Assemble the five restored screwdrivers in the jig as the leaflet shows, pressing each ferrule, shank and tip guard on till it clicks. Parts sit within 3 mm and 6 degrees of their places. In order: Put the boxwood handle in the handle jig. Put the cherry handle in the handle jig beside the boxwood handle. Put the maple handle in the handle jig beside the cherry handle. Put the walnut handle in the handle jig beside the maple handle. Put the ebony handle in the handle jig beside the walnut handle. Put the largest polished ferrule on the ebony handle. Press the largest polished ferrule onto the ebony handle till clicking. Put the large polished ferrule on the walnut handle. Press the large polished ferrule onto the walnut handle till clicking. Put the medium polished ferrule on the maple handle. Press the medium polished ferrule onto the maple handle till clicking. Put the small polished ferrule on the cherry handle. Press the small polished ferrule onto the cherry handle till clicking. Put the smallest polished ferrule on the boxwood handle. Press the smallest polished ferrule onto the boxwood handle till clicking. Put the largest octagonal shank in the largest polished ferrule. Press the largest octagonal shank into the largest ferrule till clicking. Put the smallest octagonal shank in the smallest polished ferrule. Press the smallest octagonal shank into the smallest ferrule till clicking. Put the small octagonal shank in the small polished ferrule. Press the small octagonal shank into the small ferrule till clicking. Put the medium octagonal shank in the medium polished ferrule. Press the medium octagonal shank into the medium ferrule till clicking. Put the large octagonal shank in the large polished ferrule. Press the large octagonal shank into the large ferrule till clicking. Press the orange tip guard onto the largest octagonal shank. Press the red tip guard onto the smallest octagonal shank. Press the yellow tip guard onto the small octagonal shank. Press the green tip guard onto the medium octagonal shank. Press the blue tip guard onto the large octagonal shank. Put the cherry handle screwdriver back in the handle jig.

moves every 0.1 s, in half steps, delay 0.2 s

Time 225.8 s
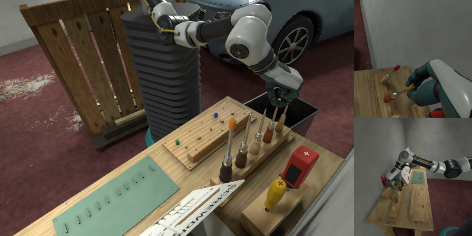C542 R566593362507600500599493491000t514538624i525555625m506552625r490543556l478542551e493559426

R499498504
R501506504
R500510502
R498508502
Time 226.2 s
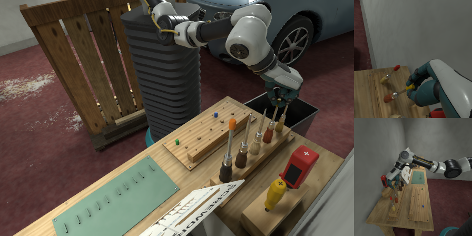C542 R566593362507600500599493491001t514538624i524556625m506552625r490543556l478542551e493560426

R499502504
R499498504
Rt502509498
Rt502510497i498491497m500498499
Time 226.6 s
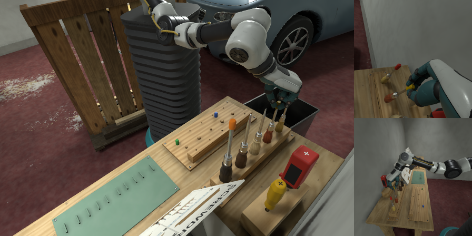C542 R566595362507600499599493491001t514538624i524556625m506552625r490543556l478542551e494560427

Rt503512496i498490496m500497498
Rt502509497i498492497m500498499
R499496504t501503499i499497499m500499500
R499490504t500498500i500501500m500501500
R498472502t500496500i500503500m500503500
R496454503t500495500i500505500m500506500
R478452505498498500500t500489500i500512499m500517500r500498503l501498503
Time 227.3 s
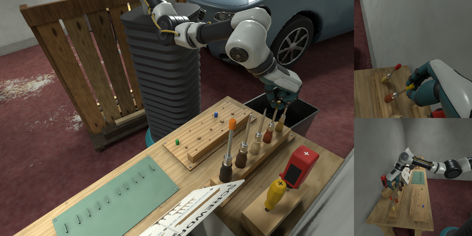C542 R566594362507600500599493491002t515538624i524557626m506553625r490543556l478542551e494560427

R455466508498494500500i500512499m500518500r500499503l500499503
R424490508500490500500i499509499m501515500r500498506l500498505
R407512510500486500500i498504499m501509499r500499504l500499503
R401532511500486500500m501504500
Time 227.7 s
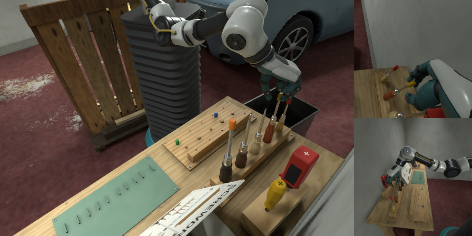C542 R562587363506600499600493493025t514528624i525570625m505567625r490542559l478541553e489560425

R405546513502486500500i498498500m501501501r500500502l501500502
R409556512502486500500i498497500m501498501r500500502
R411562512502486500500i499496501m501496501r500500502
R411560512502486500500i500496500m500495500r500500502l500500502
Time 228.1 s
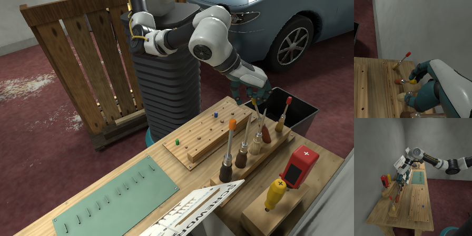C542 R542593364507600499600493502034t514526624i524574624m506576625r490541563l478540557e467566422

R411556512500486500500m500495500
R409556512500488500500i501498500
R411556512502488500500
R411556512502486500500
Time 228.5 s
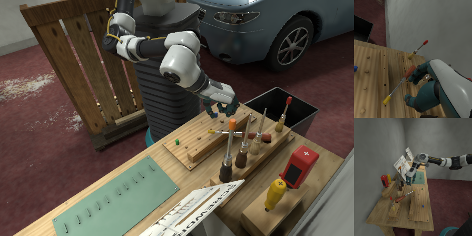C542 R524606366507600500599493513029t514526624i523569625m507570625r490541565l478539559e445564421

R413556512500486500500
R412556510500488502500
R414556509500488502500
R431544509500490500500
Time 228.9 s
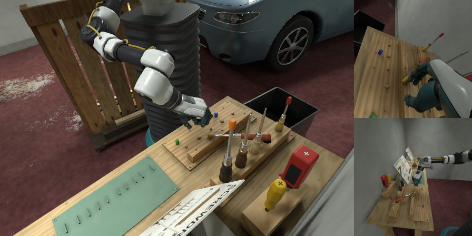C542 R505618369507600501597493522028t514526624i524568625m507569625r490541566l478539560e430557421

R451532509500492500500
R474514505
R493504505
hold
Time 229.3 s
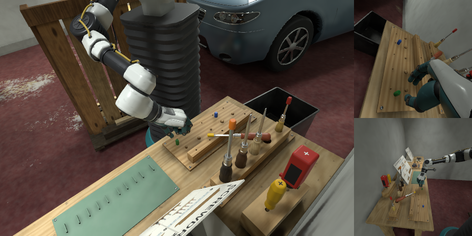C542 R490629370507600501595493529027t514526624i524568625m507569625r490541566l478539560e424553422

hold
R500496502
hold
hold
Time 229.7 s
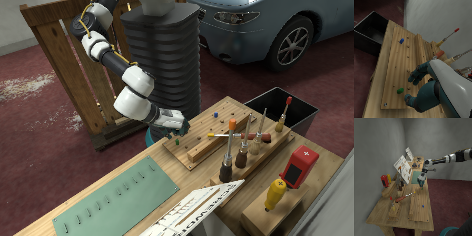C542 R489630370506600502595493530027t514526624i524568625m507569625r490541566l478539560e424554422

hold
R502496502
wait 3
R501514506t501503500i500496500m499495500
R501532508
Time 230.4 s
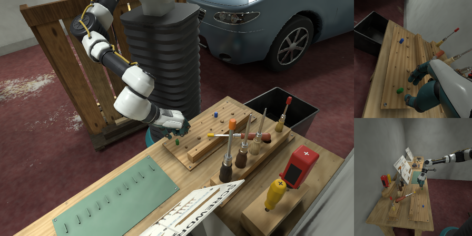C542 R489630370506600502595493529027t514526624i524568625m507569625r490541566l478539560e424554422

R503540510i500496500m500495500
R503536508500500500500t500503500i500496500m500495500
R503528508i500496500m500495500
R501518506t500503500i500496500m500495500
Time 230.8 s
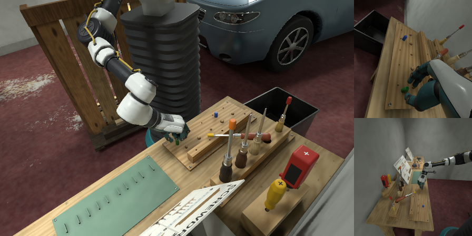C542 R489637371506600502595493530020t515528624i524564625m506563625r490541566l478539560e427559424

R501506504t500503500i500496500m500495500
Rt500503500i500496500m500495500
Rt500503501i500495500m500495500
Rt500503501i500495500m500495500
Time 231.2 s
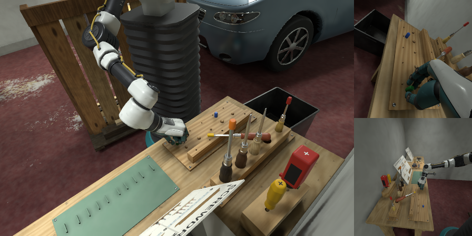C542 R489640372506600502595493530010t515532624i524558625m506556626r490541566l478539560e429563426

Rt500499500i500495500
Rt500504499i500499500m500498499
R500498502t500509498i499498499m500497498r500500499l501500499
R500494502t501514496i499497498m500496497r500500497l501500497
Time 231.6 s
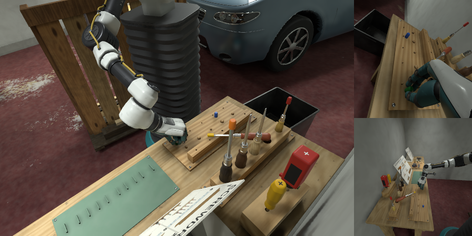C542 R489640372506600502595493530006t515532625i524554626m506552626r490541566l478539560e429563425

R504472501t501513496i499495498m499495497
R510448499t501513496i498493498m499493497r500500497l501500497
R529428492500502500500r500500497
R551418487500506500500i498493497l500500498
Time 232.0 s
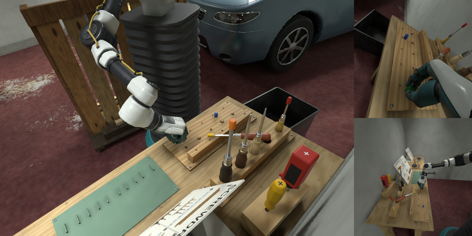C542 R490637371506600502595493530003t516535624i524555626m506553625r490541563l479540557e428561425

R568416481500508500500r500500497l500500498
R576422480500508500500
R580422477500510500500r500501497l500501498
R578424478500510500500
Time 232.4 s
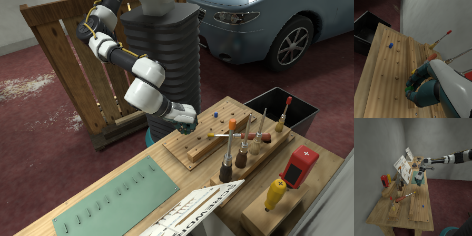C542 R501621368506600502596493525003t515535624i523555625m506552626r490541559l479540554e429556422

R578424478500510500500
R578424480500510500500r499501498l500501498
R578424480500510500500
R578426478500510500500
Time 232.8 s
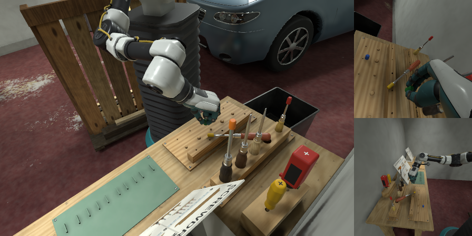C542 R517605362507600502598493519003t515535624i523555625m506552626r490541557l479541552e442560419

R580426477498510500500
R582428477498510500500
R584432477498510500500
R584438477498510500500
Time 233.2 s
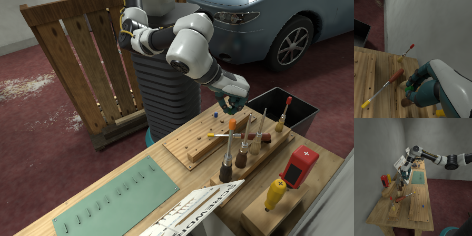C542 R534590357507600501599493511003t515535624i523555625m506552626r490542556l478541551e463559417

R572456480498508500500
R555474487498506500500
R529486494
hold
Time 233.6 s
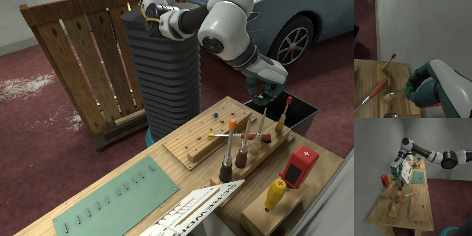C542 R551580352506600501600493505003t515535624i523555625m506552626r490542556l478541551e486549417

hold
hold
hold
hold
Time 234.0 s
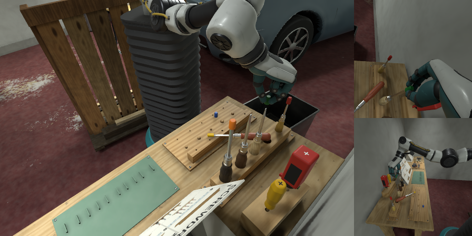C542 R553579351506600500600494504003t515535624i523555625m506552626r490542556l478541551e491544417

hold
R499496506
hold
R497496506
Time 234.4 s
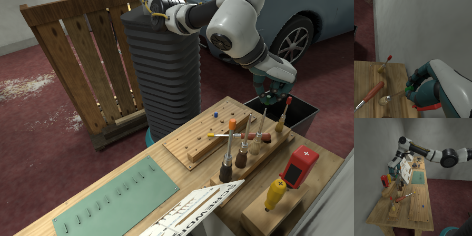C542 R553579351506600500600494504003t515535624i523555625m506552626r490542556l478541551e491544417

Rt500512496r500501500
hold
hold
R501504504
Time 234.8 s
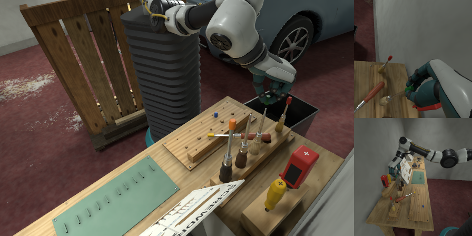C542 R553579351506600500600494504003t515535624i523555625m506552626r490542556l478541551e491545417

R501514504
R501516504
R499510504
R499504504
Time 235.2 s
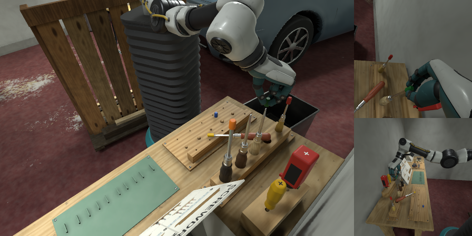C542 R553582351506600500600494504003t515535624i523554625m506552626r490543556l478541551e491545418

R499502506
R499504506
R499504506
R499502504
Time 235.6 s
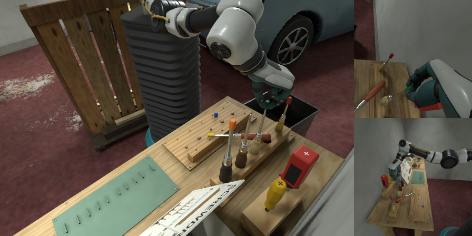C542 R553584351507600500600493504003t515535624i523554625m506552626r490543556l478541551e491546418

hold
hold
hold
R497506504t500518494i498491497m499492496
R495518505t501522492i498489496m499490495
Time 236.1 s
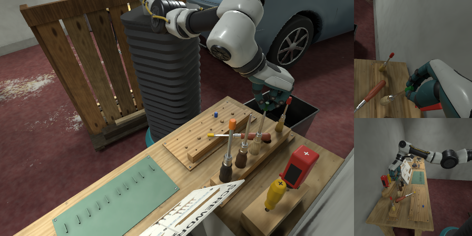C542 R553585351507600500600493504003t515535624i523554625m506552626r490543556l478541551e491546418

R497520504m500489494
R499516504t502521492i497488495m500489494
R499514504i496486494m499492496
R497518506
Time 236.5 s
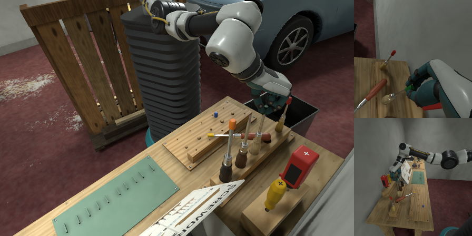C542 R553588351507600500600493504000t514537624i525555626m507549625r490543556l478541551e491547418

R499522506
R499526504
hold
Rt504518493i496485494m500495498
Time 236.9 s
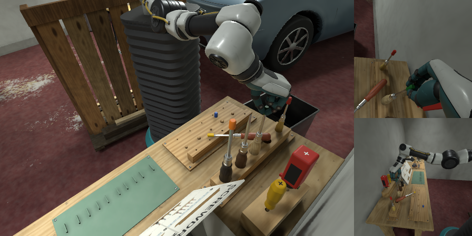C542 R553589351508600499600492504000t514538623i524555626m505548624r490543556l478541551e491547418

Rt504519492i497487495m500493496
hold
hold
R499504504t503515494i497487495m501496498
R499490506t503509497i497490496m501499500
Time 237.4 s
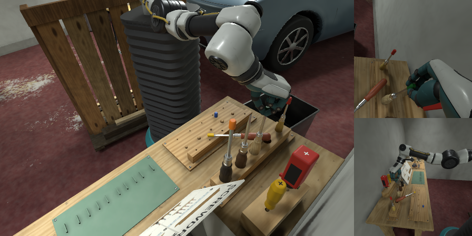C542 R553590351508600500600493504000t514541622i525556626m505546623r490543556l478541551e491546418

R499482506
R499478504i496489496
R499478504t501510497
R497486506
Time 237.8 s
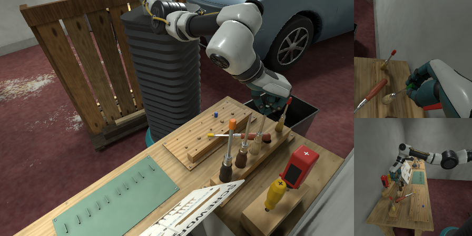C542 R553588351506600501600494504000t515540623i525557626m506547624r490543556l478541551e491547418

hold
hold
hold
hold
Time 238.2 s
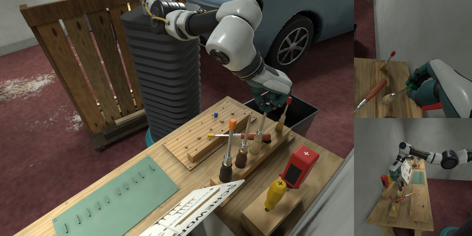C542 R553587351506600500600494504000t515540623i525558627m506547624r490543556l478541551e491547418

hold
R499502504
R499508504
R499508504
R499504506
hold
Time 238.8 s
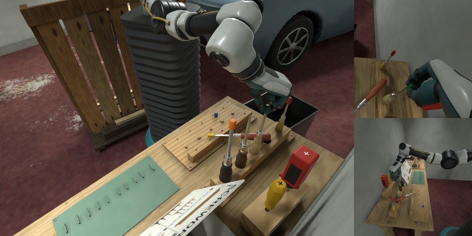C542 R553588351506600500600494504000t515540623i525558627m506547624r490543556l478541551e491547418

hold
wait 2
R499498504t501507498i498491497
Rt500502499i499497499m500499500
Rt500499500i500501500m500501500
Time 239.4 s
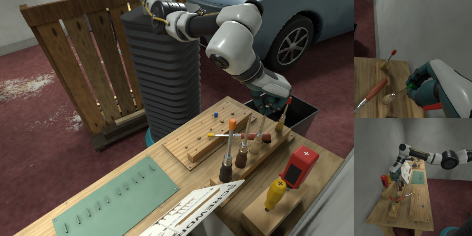C542 R553589351507600500600493504000t515540623i525558627m506547624r490543556l478541551e491547418

Rt500497500i499503500m500503500
Rt500495500i500505500m500506500
Rt500487501i499510499m500520502r500500503l500500503
Rt500491501i499508498m500521501r500499504l500499503
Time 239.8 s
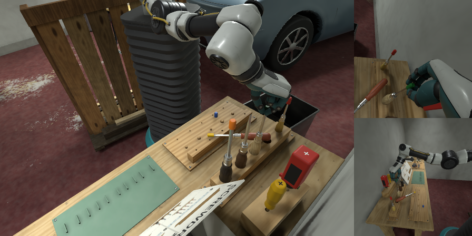C542 R553589351506600500600494504001t515538623i525560627m506548624r490543556l478541551e491547418

Ri498505498m500520501r500498507l501498506
Ri499500499m501506500r500499504l500499503
Ri500497500m501498500r500501503l500500503
Rm500495500r500500502l500500502
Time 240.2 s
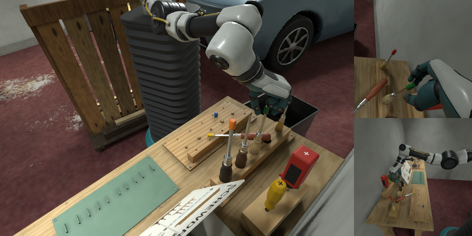C542 R553589351506600500600494504026t515528624i524569625m506570625r490541561l478540555e491547418

Rr500500502
hold
Rr500499501l501500501
hold
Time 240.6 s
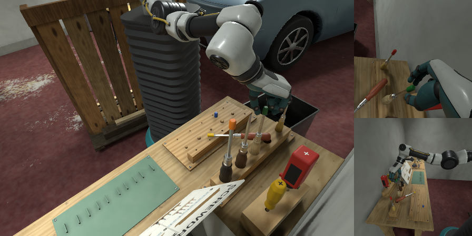C542 R553589351506600500600494504024t515528624i524566625m506567625r490541564l478540558e491547418

Rr500499501
Rl500499501
hold
Rt500497500i500502500m500502500
hold
R499484504
R499466504
R498460514500498500500
R498474533500496500500
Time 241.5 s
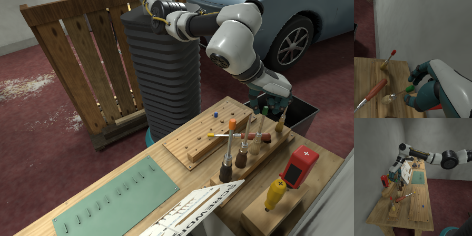C542 R553588351507600500600493504029t515525624i524568625m506569625r490540566l478539560e491547418

R493502553500492500500
R485528573500490500500
R475548582500488500500
R468558579500490500500
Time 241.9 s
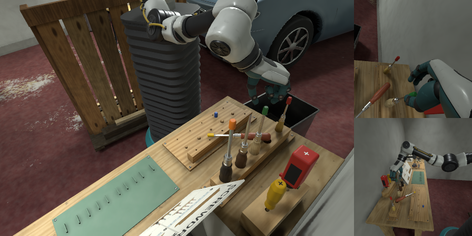C542 R553585358506600500599494508029t515525624i524568625m506569625r490540566l478539560e487553419

R463564573502490500500
R463566569502490500500
R463568569502490500500
R463568569502490500500
